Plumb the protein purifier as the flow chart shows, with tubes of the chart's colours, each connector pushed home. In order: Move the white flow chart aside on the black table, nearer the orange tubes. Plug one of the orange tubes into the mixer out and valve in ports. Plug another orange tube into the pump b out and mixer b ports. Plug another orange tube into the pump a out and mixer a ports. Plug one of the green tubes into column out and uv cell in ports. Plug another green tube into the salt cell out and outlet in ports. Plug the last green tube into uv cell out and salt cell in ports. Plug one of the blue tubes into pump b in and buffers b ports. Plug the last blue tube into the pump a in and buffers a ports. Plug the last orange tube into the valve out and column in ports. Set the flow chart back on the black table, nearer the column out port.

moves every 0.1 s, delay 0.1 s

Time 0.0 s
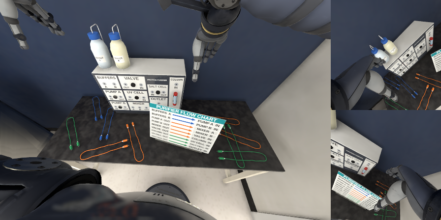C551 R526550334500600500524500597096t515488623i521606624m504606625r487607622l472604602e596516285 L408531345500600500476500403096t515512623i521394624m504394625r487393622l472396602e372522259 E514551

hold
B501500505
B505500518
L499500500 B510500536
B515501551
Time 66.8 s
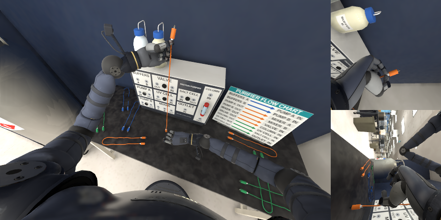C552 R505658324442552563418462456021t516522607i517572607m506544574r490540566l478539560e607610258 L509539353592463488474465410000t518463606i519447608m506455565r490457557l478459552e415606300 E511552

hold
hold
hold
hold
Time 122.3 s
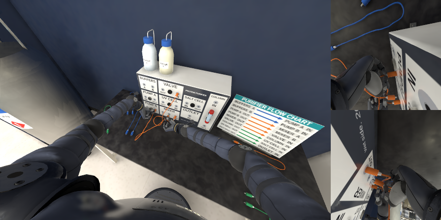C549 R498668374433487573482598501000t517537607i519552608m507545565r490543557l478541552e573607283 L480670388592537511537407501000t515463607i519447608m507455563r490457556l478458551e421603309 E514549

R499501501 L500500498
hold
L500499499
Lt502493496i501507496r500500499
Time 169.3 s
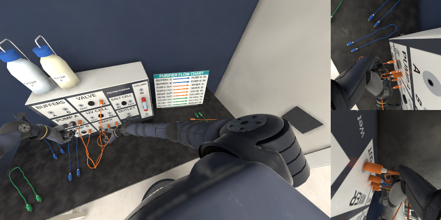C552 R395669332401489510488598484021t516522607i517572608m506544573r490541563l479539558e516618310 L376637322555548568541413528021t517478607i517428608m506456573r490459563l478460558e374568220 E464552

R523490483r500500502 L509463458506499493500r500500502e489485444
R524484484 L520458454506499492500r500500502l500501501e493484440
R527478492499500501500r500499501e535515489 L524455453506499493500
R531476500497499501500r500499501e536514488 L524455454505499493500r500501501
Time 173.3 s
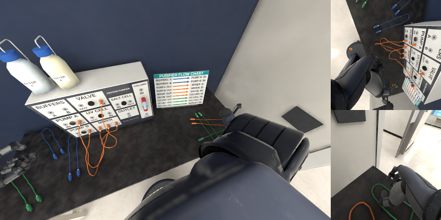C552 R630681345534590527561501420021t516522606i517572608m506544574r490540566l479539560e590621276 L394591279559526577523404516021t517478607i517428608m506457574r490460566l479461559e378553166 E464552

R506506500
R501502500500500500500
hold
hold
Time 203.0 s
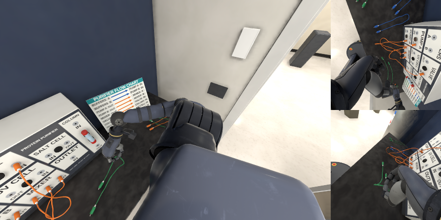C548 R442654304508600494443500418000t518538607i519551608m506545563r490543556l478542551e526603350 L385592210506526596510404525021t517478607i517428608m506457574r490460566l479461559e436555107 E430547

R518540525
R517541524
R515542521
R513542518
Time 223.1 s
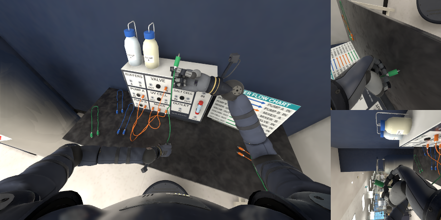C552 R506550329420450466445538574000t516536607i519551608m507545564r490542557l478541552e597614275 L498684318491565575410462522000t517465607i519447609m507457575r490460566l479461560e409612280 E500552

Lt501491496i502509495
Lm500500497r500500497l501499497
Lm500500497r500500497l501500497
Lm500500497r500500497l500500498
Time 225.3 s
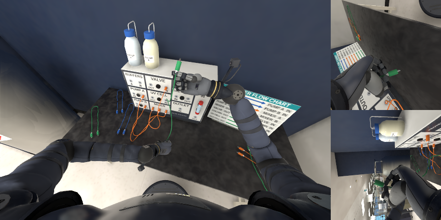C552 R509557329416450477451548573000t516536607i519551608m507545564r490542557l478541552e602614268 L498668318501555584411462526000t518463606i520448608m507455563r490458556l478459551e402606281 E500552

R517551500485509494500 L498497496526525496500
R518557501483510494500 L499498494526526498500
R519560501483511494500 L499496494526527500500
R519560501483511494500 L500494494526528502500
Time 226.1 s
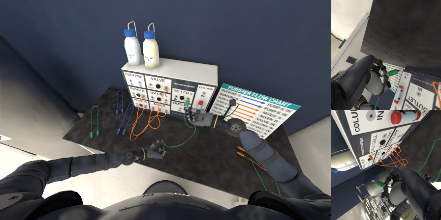C552 R524607332409467525483585549000t516536607i519551608m507544565r490542557l478541552e617610242 L501659314570495571447430548000t518463606i520448608m507455563r490458556l478459551e389607263 E500552

R519558504483511494500t502506497m500500499 L500479511523526513500
R520558504483511494500t502505498r500501499 L499479519523525515500
R520558505484510493500t502506497 L497477531522523518500
R520558506484509493500i501494497l501500499 L495477541521520521500
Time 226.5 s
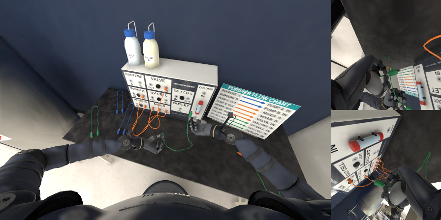C552 R533633335412484545497596529000t517536607i519551608m507544564r490543557l478541552e616611237 L501650320592495538482407533000t518463606i520448608m507455563r490458556l478459551e388598275 E500552

R520557508484510494500t502507496i502494496m500500499 L493477553520517523500
R520556512484510494500t502508496i502493496 L492480561518514523500
R519553517485510494500t502509495i501492495l500501499 L494483565515510522500
R518549522485509494500r499500499 L497488564512507520500
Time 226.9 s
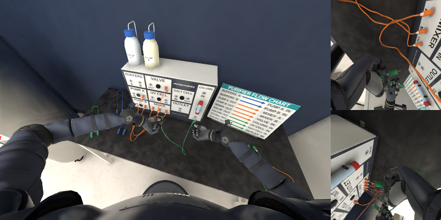C552 R542658340419503558508599506000t517537607i523550608m507544563r490543557l479541551e610616239 L498643344596520519519402507000t518463606i520448608m507455563r490458556l478459551e394586291 E500552

R512538527487508494500t502509495m500501499 L502493557508504515500
R507525530490507495500 L506497546505502510500
R502512527494505497500 L509500532
R499504520497502499500 L510501520
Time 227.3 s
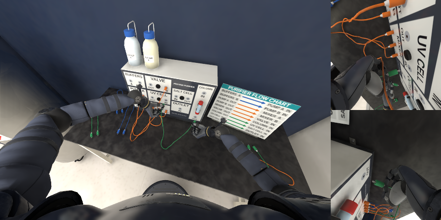C552 R545671352426518564514598490000t516537607i520551608m507545562r490543556l478542551e602621249 L499641364593533517534406497000t518463606i520448608m507455563r490458556l478459551e407582302 E500552

R498500511t503508496i501493496 L507501509
Rt502505497i500495497 L503499503
R500499500500500499500t502505498i499496498m500499501r500500501l500499501
Rm500499502
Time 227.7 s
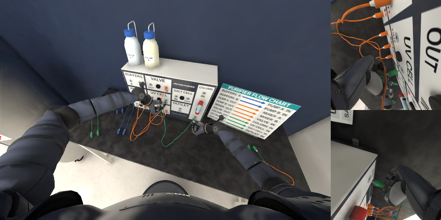C552 R545671355426519564515598489000t516536607i519551608m507545563r490543556l478542551e601621252 L501642367593533517534406498000t518463606i520448608m507455563r490458556l478459551e410583303 E500552

Rt502505498l501499501
Rr500500501l501500501
hold
R501501501
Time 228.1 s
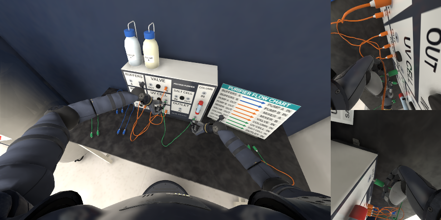C552 R545671355426519564515598489000t516536607i519551608m507544564r490543557l478541552e601621252 L501642367593533517534406498000t518463606i520448608m507455563r490458556l478459551e410583303 E500552

R501501503
R501501505
R501500505
R501500504
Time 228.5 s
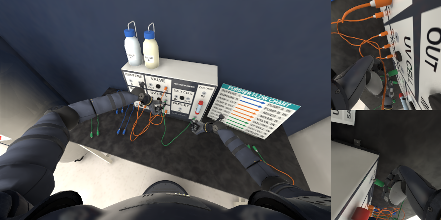C552 R546671357426519564515598489000t516536607i519551608m507544564r490543558l478541552e600621254 L501642367593533517534406498000t518463606i520448608m507455563r490458556l478459551e410583303 E500552

R501500503
R502500501
R503499499
R504498497
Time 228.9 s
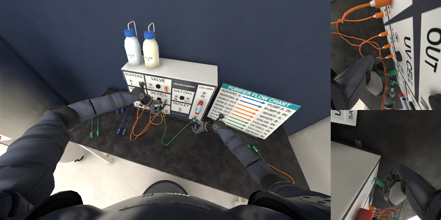C552 R546671358426519564515598489000t517536607i519551608m507544564r490543558l478541552e601621254 L501642367593533517534406498000t518463606i520448608m507455563r490458556l478459551e410583303 E500552

R504498496
R505498496
R505498496
R504498496
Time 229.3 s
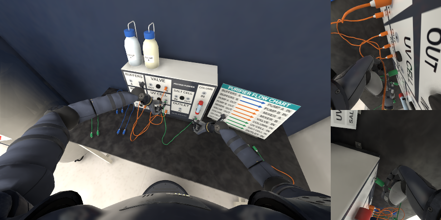C552 R548670356426519564515598489000t517536607i519551608m507544564r490543558l478541552e602620253 L501642367593533517534406498000t518463606i520448608m507455563r490458556l478459551e410583303 E500552

R504498497
R505498498
R506498498
R505498500
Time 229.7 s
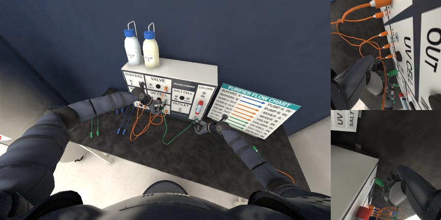C552 R550669355426519564515598489000t517536607i519551608m507544564r490543558l478541552e604619252 L501642367593533517534406498000t518463606i520448608m507455563r490458556l478459551e410583303 E500552

R503499503
R501499503
hold
hold
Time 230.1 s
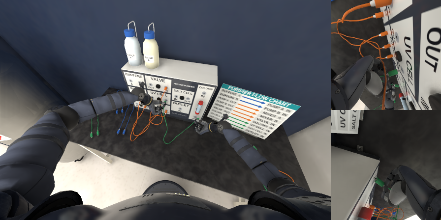C552 R551669356426519564515598489000t517536607i519551608m507544564r490543558l478541552e604619252 L501642367593533517534406498000t518463606i520448608m507455563r490458556l478459551e410583303 E500552

hold
R500500500
R500500497
R496500484e507498489
R492500471
R491500469
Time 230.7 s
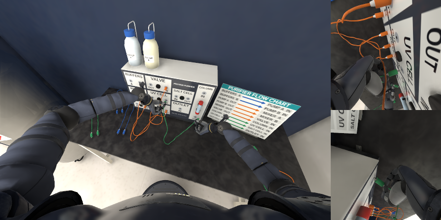C552 R550669351426519564515598488000t517536607i519551608m507544564r490543558l478541552e606619247 L501642367593533517534406498000t518463606i520448608m507455563r490458556l478459551e410583303 E500552

R494500477
R500500498
R505500518
R507500527
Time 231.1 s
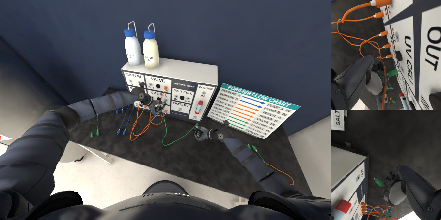C552 R549669347426519565515598489000t517536607i519551608m507544564r490543558l478541552e607619246 L501641367593533517534406497000t518463606i520448608m507455563r490458556l478459551e410583304 E500552

R506500523
R503500513
hold
hold
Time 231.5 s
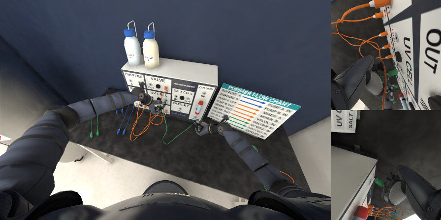C552 R551669354426519564515598489000t517536607i519551608m507544564r490543558l478541552e605619251 L501642367593533517534406498000t518463606i520448608m507455563r490458556l478459551e410583303 E500552

hold
hold
R497500502
R493501503501499500500
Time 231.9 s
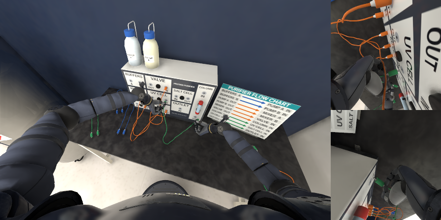C552 R551669354426519564515598489000t517536607i519551608m507544564r490543558l478541552e605619251 L501642367593533517534406498000t518463606i520448608m507455563r490458556l478459551e410583303 E500552

R490501504
R490501504501498500500
R491501504
R492501503501499500500
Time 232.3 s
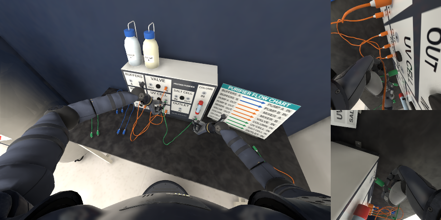C552 R547670356424518563515598491000t517536607i519551608m507544564r490543558l478541552e602620253 L501641367593533517534406498000t518463606i520448608m507455563r490458556l478459551e410583303 E500552

R494501502
hold
hold
hold
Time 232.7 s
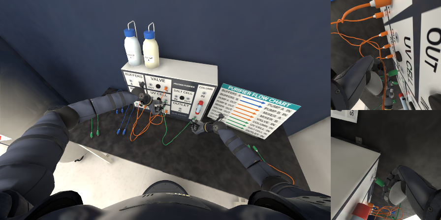C552 R545670357424517563515598491000t517536607i519551608m507544564r490543558l478541552e601621254 L501642367593533517534406498000t518463606i520448608m507455563r490458556l478459551e410583303 E500552

R502499500
R502499501
R502500502
R501500504
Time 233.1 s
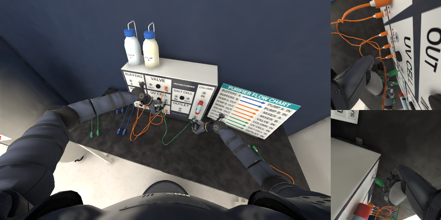C552 R545670357424517563515598491000t517536607i519551608m507544564r490543558l478541552e601621254 L501642367593533517534406498000t518463606i520448608m507455563r490458556l478459551e410583303 E500552

R501500504
hold
R502499500
R504498498
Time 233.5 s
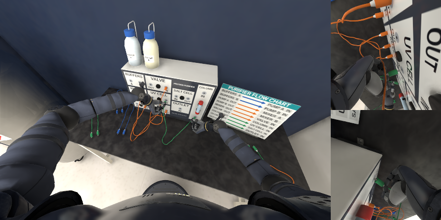C552 R546670358424517563515598491000t517536607i519551608m507544564r490543558l478541552e601621255 L501642367593533517534406498000t518463606i520448608m507455563r490458556l478459551e410583303 E500552

R506498496
R507499496t501506497i501495497
R507499496t501507496i501494496r500500499l500500499
R507499497t502508496m500500499
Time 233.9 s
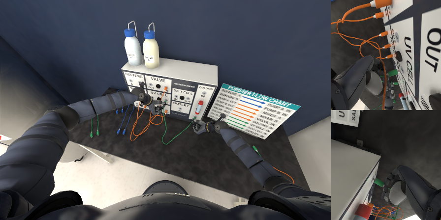C552 R548669356424517563515598491000t516536607i519551609m507544564r490543557l478541552e603620253 L501641367593533517534406498000t518463606i520448608m507455563r490458556l478459551e410583304 E500552

R507498497i502492495
R507498498t502509495i502492494m500501499r500501499
R507499498t502510494i502491494
R507499499500500500500
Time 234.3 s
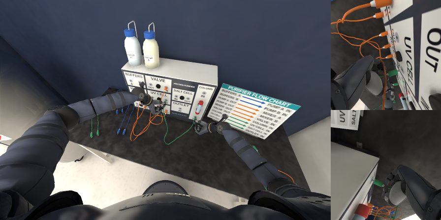C552 R550669355424517563515598491000t516537607i519551608m507545563r490543556l478541551e605619252 L501641367593533517534406498000t518463606i520448608m507455563r490458556l478459551e410583304 E500552

R505499501t502509496i501493496
R503499504t502506497i501495497
Rt501505497i500496497r500499500
Rm500499501r500499501l501500501
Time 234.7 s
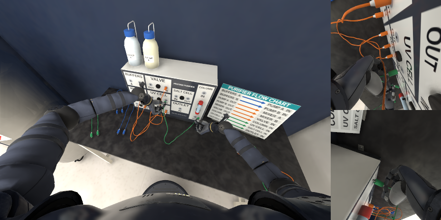C552 R552669356424517562515598491000t516537607i520551608m507545563r490543556l478541551e605619252 L501642367593533517534406498000t518463606i520448608m507455563r490458556l478459551e410583303 E500552

hold
Ri501496498m500499502
hold
R500500500
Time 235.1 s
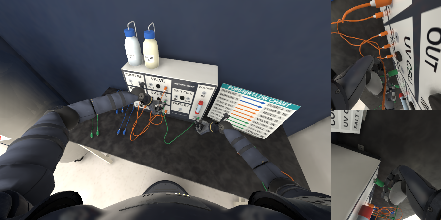C552 R552669356424517562515598491000t516537607i520551608m507544565r490542557l479541552e605619252 L501642367593533517534406498000t518463606i520448608m507455563r490458556l478459551e410583303 E500552

R500500497e503497499
R496500484e507497489
R492500471
R491501468
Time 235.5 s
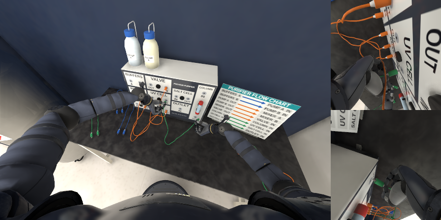C552 R550669349424518562516598491000t516537607i520551608m507544565r490542557l479541552e607618247 L501642367593533517534406498000t518463606i520448608m507455563r490458556l478459551e410583303 E500552

R494499477
R499499498
R504500518
R507501526
